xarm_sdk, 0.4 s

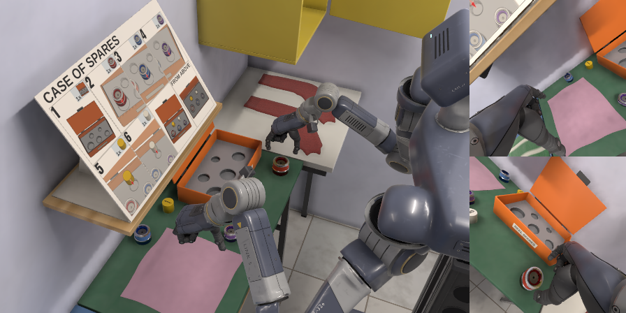R 443 -295 97, 0 -1 -100, 99 17 -1, 47, tips 15 4 125, 15 89 125, 6 44 75, -10 41 66, -22 39 60. L 489 219 225, -1 0 -100, -100 0 1, 72, tips 15 12 123, 15 -106 124, 6 -44 74, -10 -40 66, -21 -39 60. Base. Camera 153 847 1132, 27 -69 -68, -93 -38 1
right.set_servo_cartesian([442.9, -295.0, 97.4, -179.7, 0.3, 99.9])
right.set_gripper_position(417)
right.move_thumb(15.3, 4.3, 124.5)
right.move_index(14.6, 89.4, 125.3)
right.move_middle(6.2, 43.5, 74.5)
right.move_ring(-10.1, 40.7, 66.3)
right.move_little(-21.6, 38.8, 60.0)
left.set_servo_cartesian([489.3, 219.3, 224.9, 179.7, -0.2, -90.0])
left.set_gripper_position(636)
left.move_thumb(15.1, 12.3, 123.0)
left.move_index(15.5, -105.5, 123.8)
left.move_middle(6.1, -43.6, 74.0)
left.move_ring(-9.7, -40.4, 66.5)
left.move_little(-20.9, -38.7, 60.0)
base.move(0.0, 0.0, 0.0)

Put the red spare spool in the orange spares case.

right.set_servo_cartesian([440.5, -298.3, 97.5, -179.8, 0.1, 100.0])
right.set_gripper_position(416)
right.move_thumb(14.3, 3.9, 124.3)
right.move_index(14.6, 89.6, 125.3)
right.move_middle(6.1, 43.6, 75.2)
right.move_ring(-10.1, 40.8, 66.3)
right.move_little(-21.1, 38.7, 60.3)
left.set_servo_cartesian([486.7, 215.3, 227.1, 179.9, 0.0, -90.0])
left.move_thumb(15.1, 12.0, 123.1)
left.move_index(15.7, -105.7, 124.2)
left.move_middle(6.1, -43.6, 73.9)
left.move_ring(-9.8, -40.5, 66.2)
left.move_little(-20.7, -38.7, 60.0)
base.move(0.2, -0.4, 0.0)
